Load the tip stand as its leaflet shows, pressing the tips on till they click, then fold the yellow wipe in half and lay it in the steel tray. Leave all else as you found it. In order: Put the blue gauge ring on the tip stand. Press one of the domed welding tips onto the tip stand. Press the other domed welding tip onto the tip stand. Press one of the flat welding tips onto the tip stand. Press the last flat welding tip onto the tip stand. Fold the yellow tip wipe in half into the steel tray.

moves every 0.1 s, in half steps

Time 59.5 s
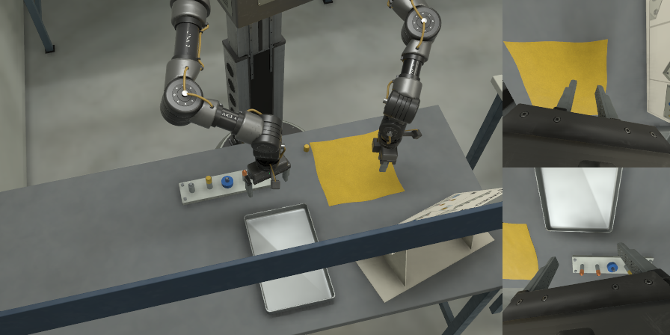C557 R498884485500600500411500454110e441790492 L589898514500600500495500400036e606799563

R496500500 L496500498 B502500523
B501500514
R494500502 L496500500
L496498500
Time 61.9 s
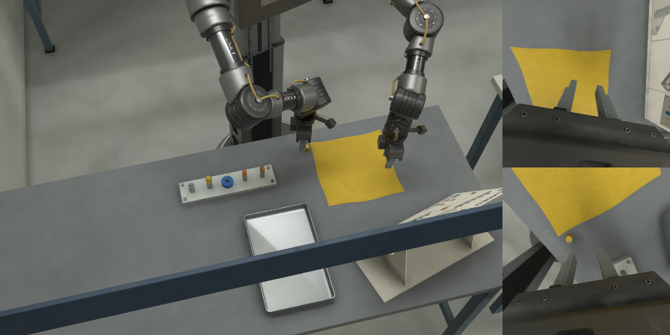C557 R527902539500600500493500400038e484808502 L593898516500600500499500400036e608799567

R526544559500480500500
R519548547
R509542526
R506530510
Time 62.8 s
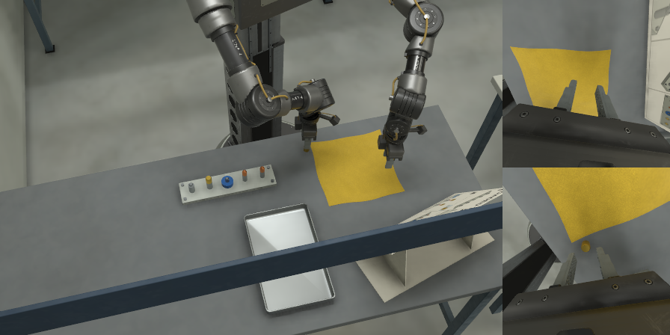C557 R531913547500600500499500400038e490817510 L593898516500600500499500400036e608799567

R502514500e504502504
R504530500e504510510
R502542500e502518514
R500546500
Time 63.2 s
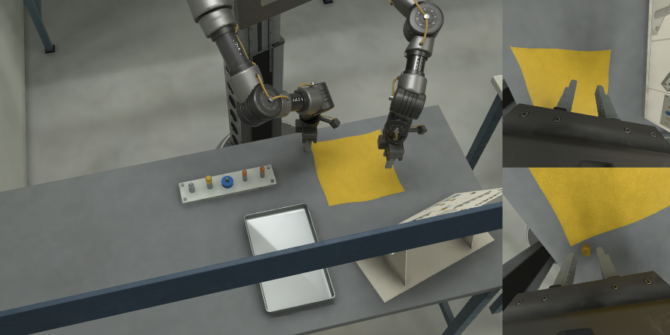C557 R531917547500600500499500400038e491819512 L593898516500600500499500400036e608799567

R500538500
R500524500
R500510500
hold
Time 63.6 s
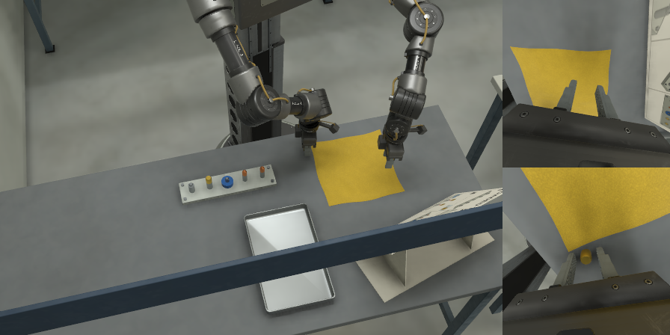C557 R531923547500600500499500400038e490822514 L593898516500600500499500400036e608799567

hold
R500500500500500500461
hold
hold
hold
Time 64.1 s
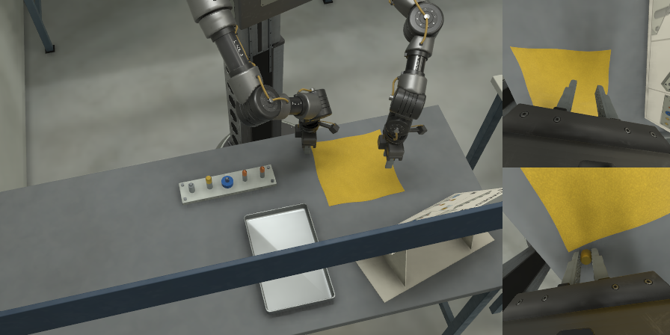C557 R531923547500600500499500400020e490822514 L593898516500600500499500400036e608799567

hold
hold
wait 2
R500474502
R498446500500502500500
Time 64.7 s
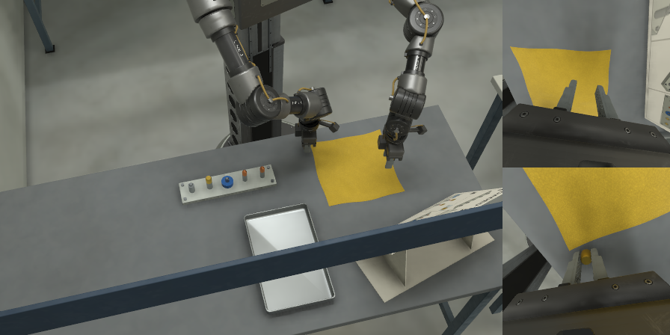C557 R531920547500600500499500400019e490821513 L593898516500600500499500400036e608799567

R494412496500508500500
R480398491500514500500e491446458
R457404481500518500500e479432447
R427426470500520502500e458432441
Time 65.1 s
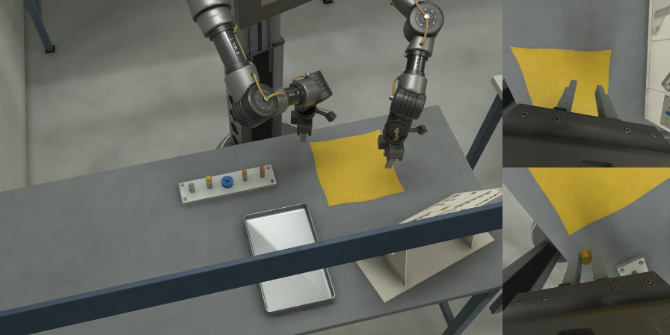C557 R525902544501600499490499401019e488811505 L593898516500600500499500400036e608799567

R403458461502520502500e424452444
R391482455502520502500e397474453
R385498453500520500500e379488463
R385502453500520500500e371488470
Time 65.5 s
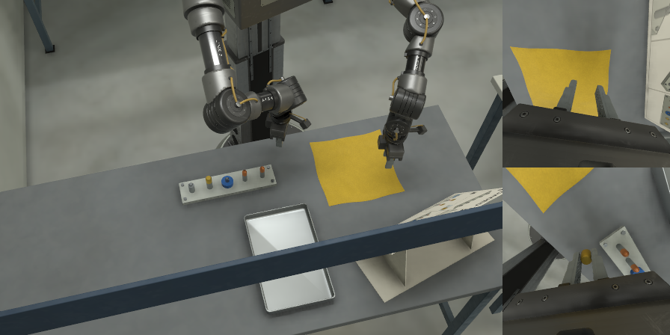C557 R507898537500600500478500403019e470804496 L593898516500600500499500400036e608799567

R387502455500520500500e358494482
R389502453500520500500
R387502453500520500500
R387504453500520500500
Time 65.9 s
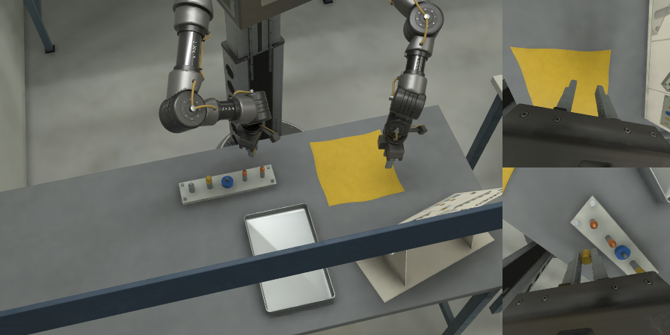C557 R482898526500600500463500407019e441802493 L593898516500600500499500400036e608799567

R389502453500520500500
R387502453500520500500
R389502453500516500500
R389502455500514500500e383458541
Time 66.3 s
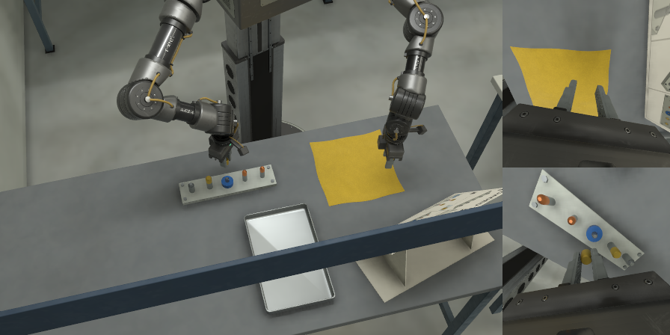C557 R460899517500600500452500412019e413796499 L593898516500600500499500400036e608799567

R389502455e397456543
R389502455e407456545
R397504457
R409506459
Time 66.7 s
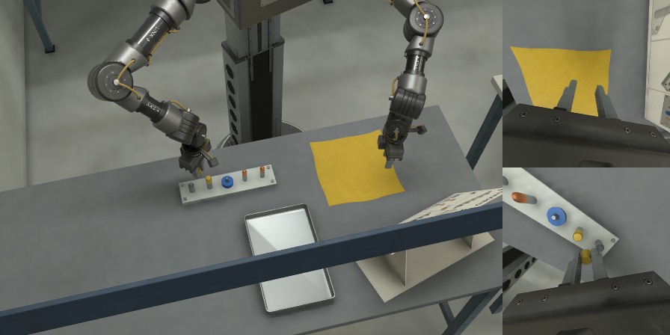C557 R439900508500600500450500414019e395788508 L593898516500600500499500400036e608799567

R439516474
R468526485
R490526496
R500520498
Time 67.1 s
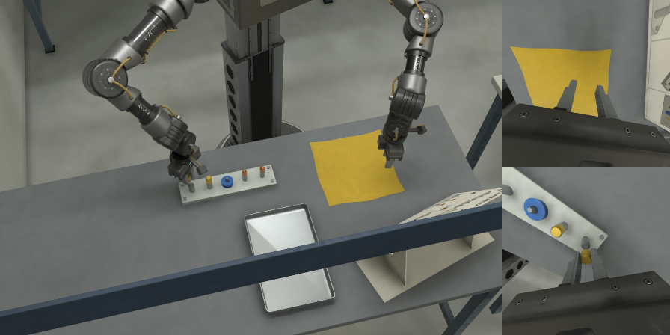C557 R432905506500600500450500414019e391788511 L593898516500600500499500400036e608799567

R500516502
R500514500
R500510500
hold
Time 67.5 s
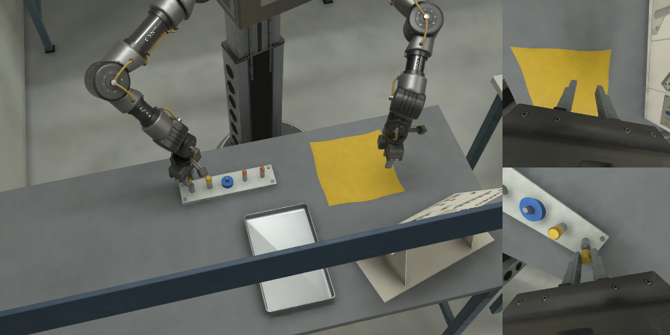C557 R432907506500600500450500414019e392789511 L593898516500600500499500400036e608799567

hold
hold
hold
R504500498
R508500496
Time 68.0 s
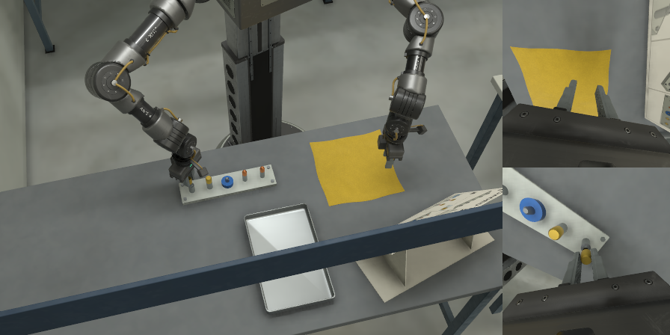C557 R433907505500600500450500414019e392790510 L593898516500600500499500400036e608799567

R508502496
R504504498
R500508500
R500512500
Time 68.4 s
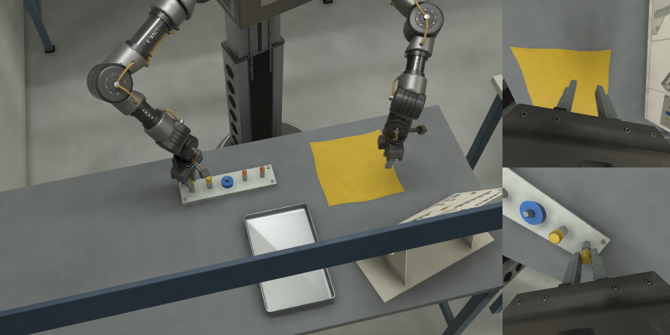C557 R434908505500600500450500414019e393791510 L593898516500600500499500400036e608799567

R500516502
R500516502
R500518502
R500518502
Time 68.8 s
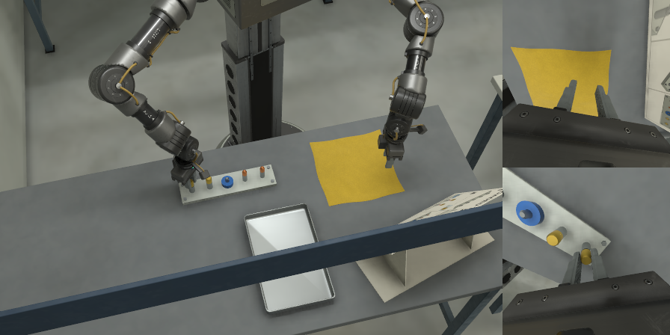C557 R434911505500600500449500414019e394792510 L593898516500600500499500400036e608799567

R500516502
hold
hold
R498504502500500500500
R498498502
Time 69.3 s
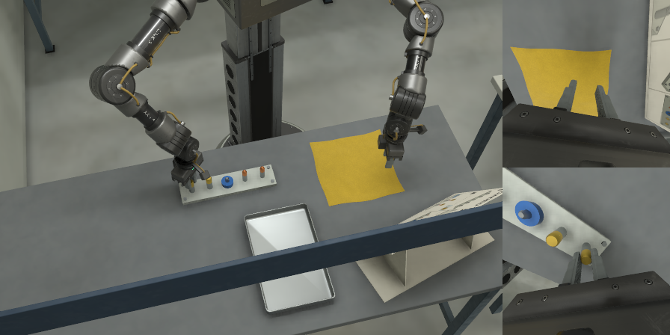C557 R434911505500600500449500414019e395792509 L593898516500600500499500400036e608799567

R498496502
hold
hold
R498498502500500500517
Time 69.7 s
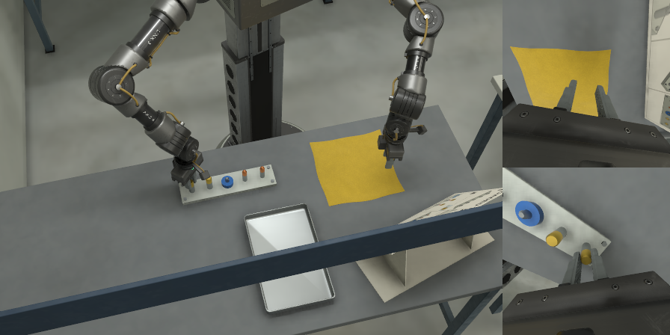C557 R434911505500600500449500414019e394792510 L593898516500600500499500400036e608799567

R500500502
hold
hold
hold
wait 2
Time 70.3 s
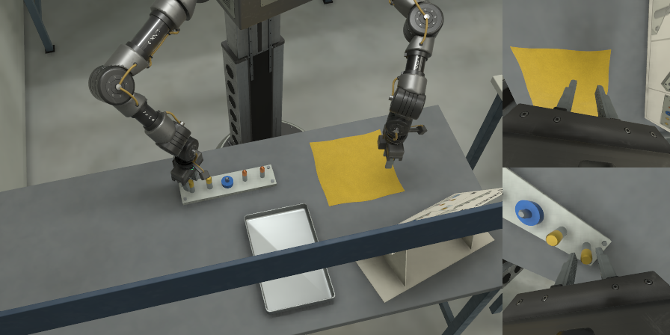C557 R434911505500600500449500414036e394792510 L593898516500600500499500400036e608799567

R500474500 L504510516500494500506
R508450502500500500506 L509522532500488500500
R542442507500496500500e506474486 L517536552500482500500
R580452514500488500500 L520542563500480500500
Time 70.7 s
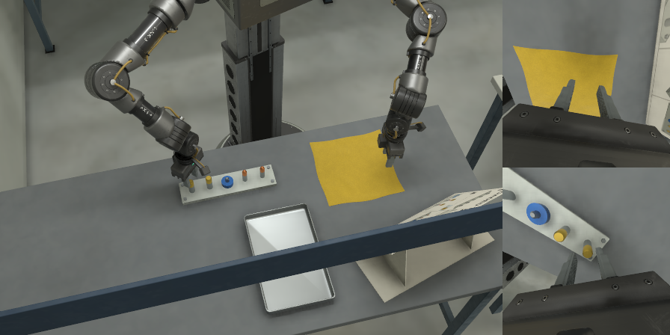C557 R436903505500600500450500413040e393788510 L594902521500600500506500400042e612802571

R610472517500480502500 L522540559500480500500
R618492517500476502500 L519534547500482500500
R622504517500474500500 L511522530500488500500
R618508519502472500500e615530453 L505514520500492500500
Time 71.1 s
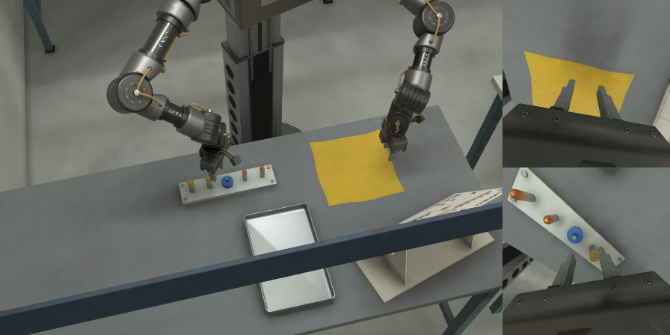C557 R459900509500600500464500407042e409793500 L598909531500600500518500402042e619807578

R618506519500472500500 L500504510
R620504519500474500500 L500502506
R621504521500474500500
R621504521500474500500
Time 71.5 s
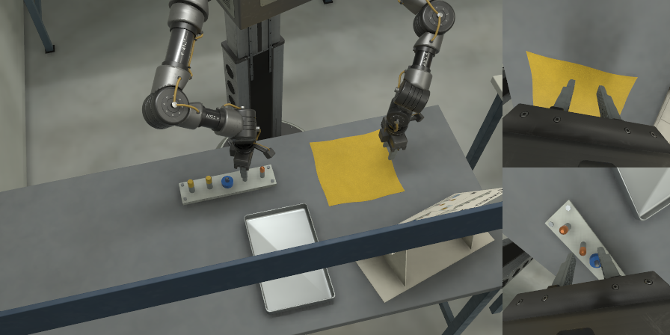C557 R482901513500600500481500402042e433799493 L598909533500600500519500402042e620808579

R622504519500472500500e630516492
R620504519500472500500
R618504519500472500500 L500500500
R620504519500474500500
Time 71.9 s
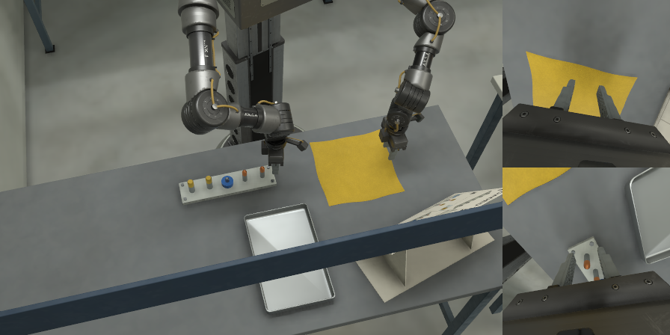C557 R506902516500600500501500400042e458802493 L598909533500600500519500402042e620808579

R622504519500474500500
R620504519500474500500e617502529
R618506519500480500500e613502535
R610510519e605504541
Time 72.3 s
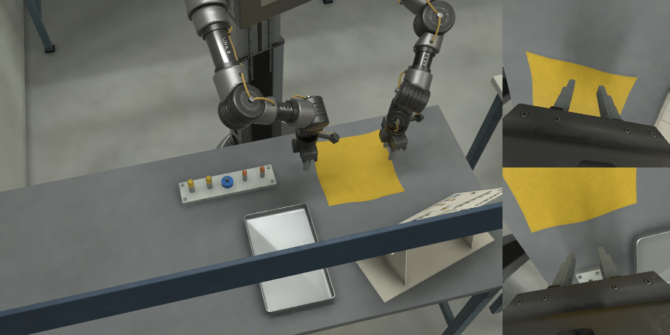C557 R530903520500600500518500402042e482803499 L598909533500600500519500402042e620808579

R592516517
R572522512498498498500
R544526507
R522524503
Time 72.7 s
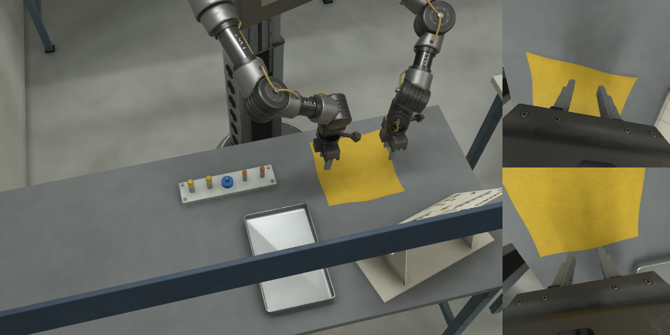C557 R545908523500600500519500402042e496806506 L598909533500600500519500402042e620808579

R506514500
hold
hold
R500500500
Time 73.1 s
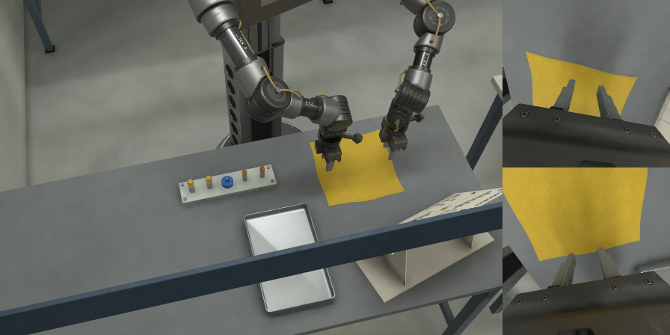C557 R546909523500600500519500402042e496807507 L598909533500600500519500402042e620808579

hold
R500508500 L500508500
R498522502 L498522500
R496540502 L496540502
R498552500 L498552502
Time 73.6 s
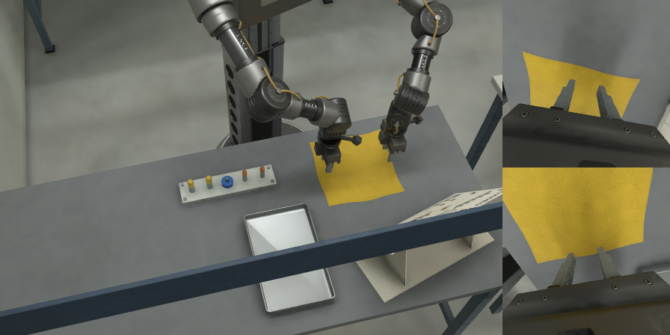C557 R546913523500600500519500402042e497810509 L598913533500600500519500402042e618810579

R498554500 L498554500
R500546502 L498548502
R498536502 L498536500
R498524500500502500500 L500522500
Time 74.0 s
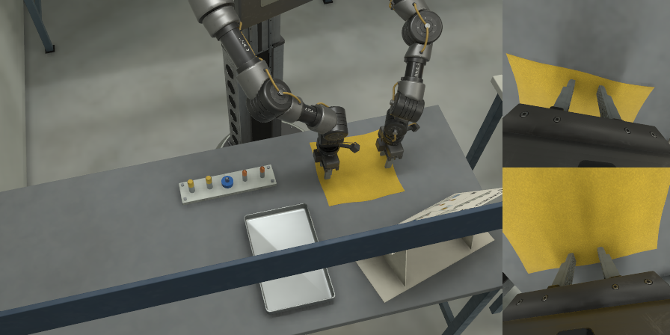C557 R545923523500600500519500402042e498816514 L597923533500600500519500402042e612816579

R500514500 L502512500
hold
hold
R500506500500500500490 L498506500500500502490
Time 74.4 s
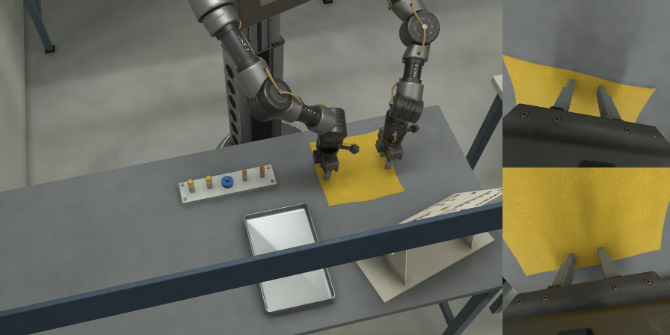C557 R545924523500600500519500402042e498816514 L597924533500600500519500402042e611817579

R496506498500500500490 L496506500500500502490
R494506498500500500490 L494506500500500500490
R494506498500500500490 L492506500500500500490
R492506498500500500490 L490506498500500500490
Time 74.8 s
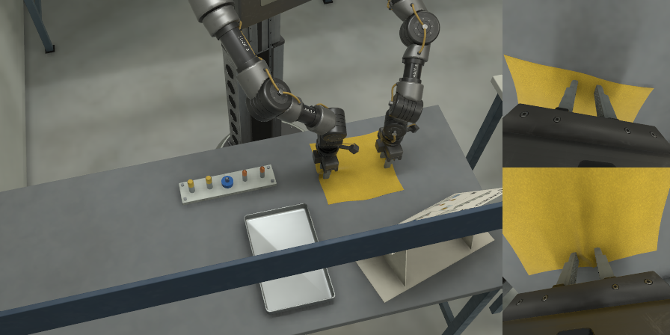C557 R545924523500600500519500402026e497817514 L597924533501600500519500402032e611817579

R492506496500500500490 L490506498500500502490
R492506496500500500490 L492506498500500502490
R494506496500500500491 L494506498500500502490
R494506496500500502493 L496506500500500500493
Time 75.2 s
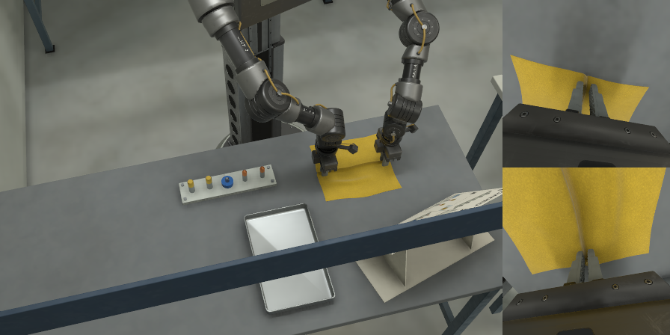C557 R544924523501600500519500402007e497817513 L596924533500600500519500402013e611817578

L496506500500500500493
hold
L498506498500500502500
hold
hold
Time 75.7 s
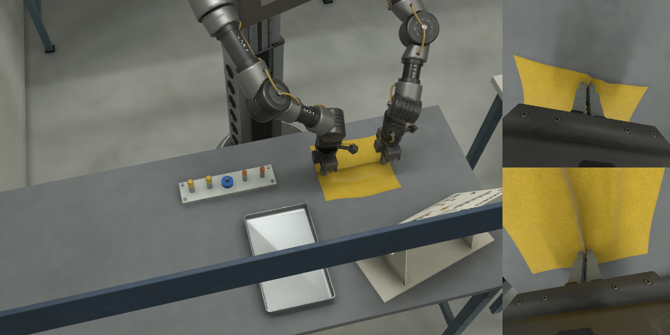C557 R544924523500600500519500402005e497816514 L596924533500600500519500402004e611817578

R494496498 L498496498
R494484498 L498484498
R498464498500502500495e495472480 L500464498500500500495
R500444500 L500444500
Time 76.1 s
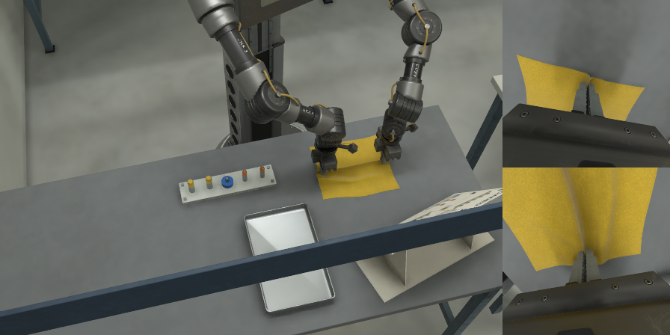C557 R544922522500600500519500402004e496814511 L596922532500600500519500402003e613815579

R500424502 L500424502
R500414502 L500414502
R500408498 L502408500e540444497
R500410498 L500408500e534442495
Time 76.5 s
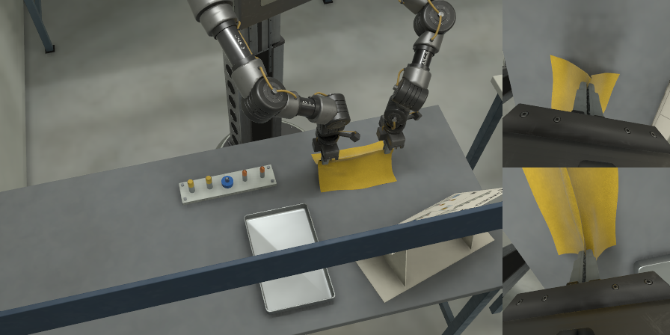C557 R544905523500600500518500402002e494805505 L596905532500600499519499402002e621806579

R500410498 L500408500
R500410502e503436476 L500408500e526438495
R500410502e509422478 L500410502e522430489
R500412502e509418480 L500412502e518422487
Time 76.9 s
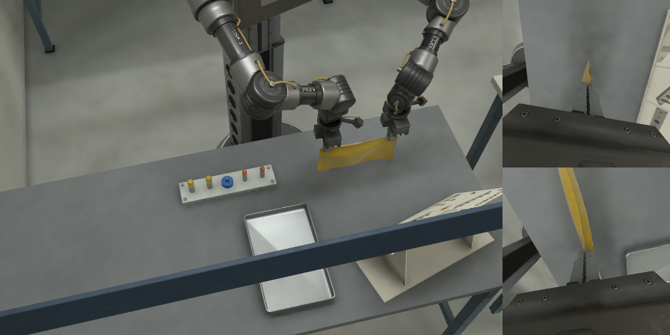C557 R544887522500600500518500402002e494792500 L596887532500600499519499402002e627793578

R500424500e508424486 L500424500e514426488
R498436500e508432490 L500436500e508432488
R498454500e506450494 L498454500e504446492
R500470500500498500500e502470496 L500470500e502464496
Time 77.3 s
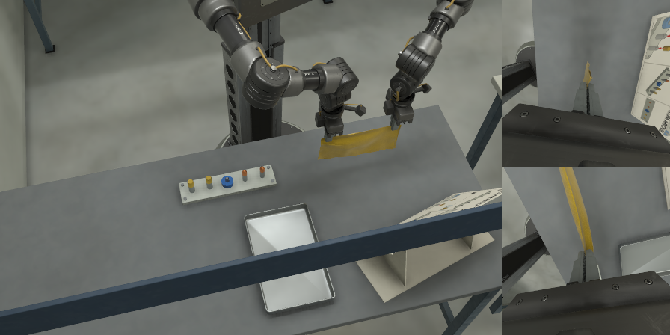C557 R544874522500600500518500402002e495779497 L596874533500600500519499402002e629780577

R500488500 L500486500e502482500
R500496500
hold
hold
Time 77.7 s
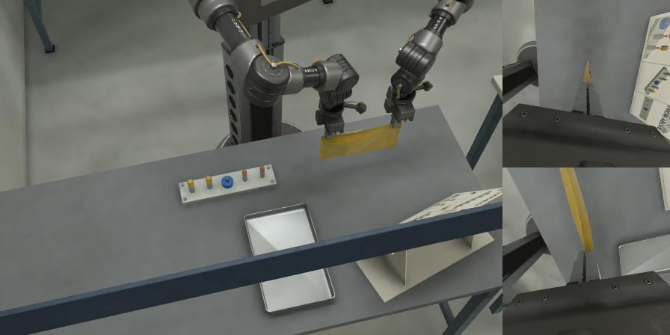C557 R544872522500600500519500402002e495777497 L596872533500600500519500402002e629778576

hold
hold
hold
hold
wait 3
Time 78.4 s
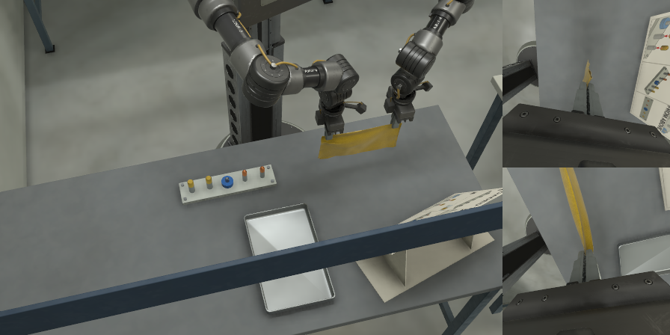C557 R544872522500600500519500402002e495777497 L596872532500600500519500402002e629778576

hold
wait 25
B503500494
B509500483
B516500469
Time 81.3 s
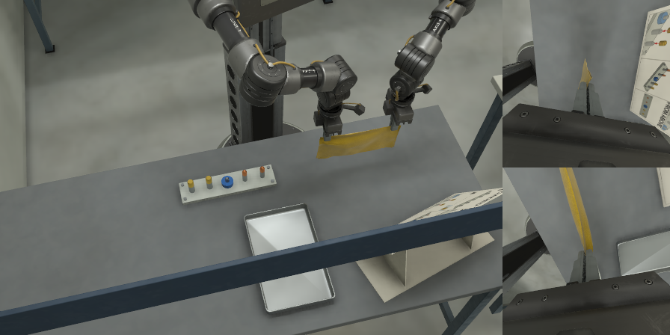C557 R542871520500600499516499401002e493777496 L594872528500600499516499401002e629778572

L498502492 B523499457
L496502492 B529499446
R496502494 B535498436
R496500498500502500500 B539498429
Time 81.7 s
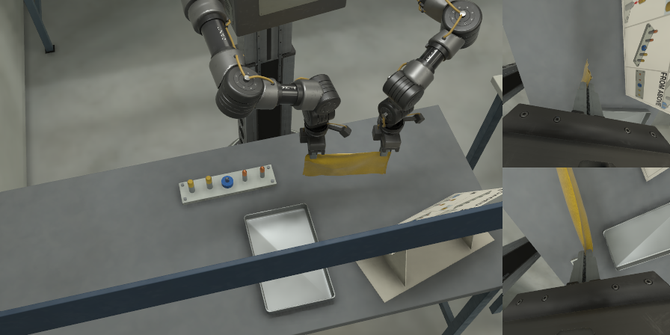C557 R528872502500600500500500400002e479777488 L581872502500600500500500400002e624778544

R496500500 L498498498 B541497423
B542497421
B542497420
L496500500500502500500 B541497424
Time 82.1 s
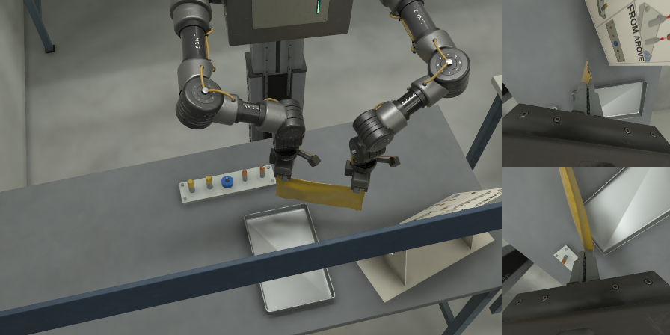C557 R506872483500600500477500403002e454777480 L557872470500600500477500403002e608778502

B539497428
B536498435
L502498504 B531498443
B525498454
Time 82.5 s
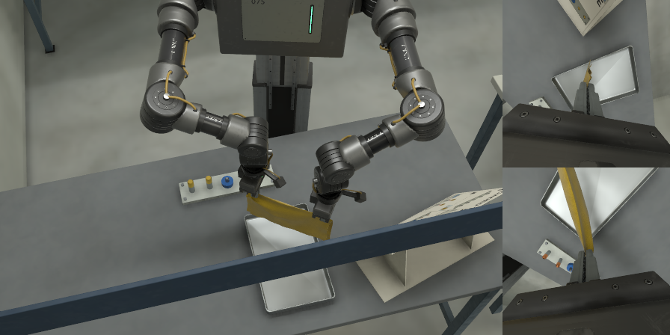C557 R487872472500600500461500408002e433777478 L536872451500600500461500408002e588778469

B518499467
R504498504 L504498504 B511499481
L506498504
L508498504
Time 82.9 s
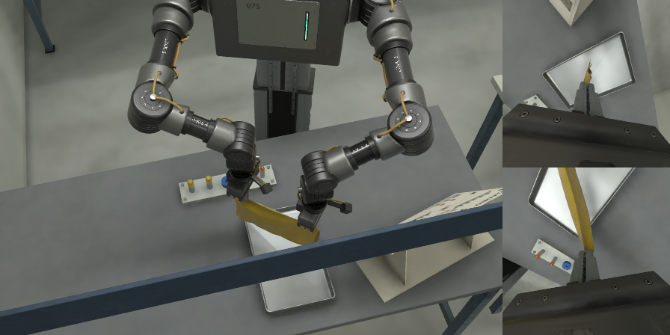C557 R479872469500600500455500411002e426777478 L526872445500600500455500411002e580778459

hold
L502498502500498500500
R498500498
hold
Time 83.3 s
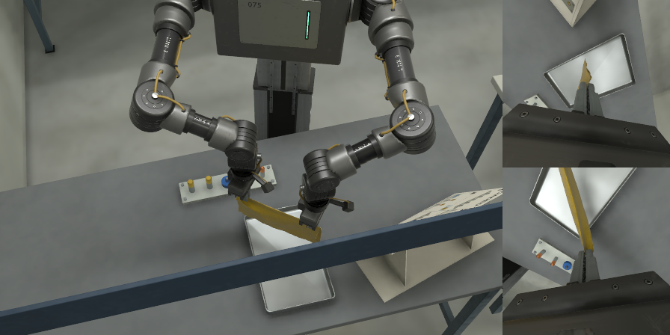C557 R480872469500600500455500411002e426777478 L527872445500600500455500410002e580778459

hold
hold
hold
hold
